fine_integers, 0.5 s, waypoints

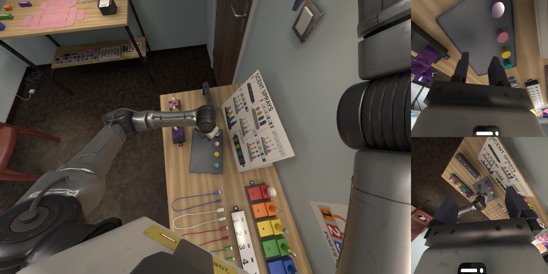R 640 44 591, 22 10 -97, 0 -100 -10, 94. L 443 120 124, 0 0 -100, -23 -97 0, 41. Base. Head 24 69. Camera 211 22 751, 33 15 -93, 40 -91 0
64049,4397,59095,-30246,195,-3358,9400,44333,12014,12426,-31182,3680,35,4053,0,0,0,4154,12015

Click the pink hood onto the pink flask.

64043,4410,59106,-30236,192,-3365,9400,45431,6130,6392,-31248,2941,69,4053,-15,-14,1,4150,12013
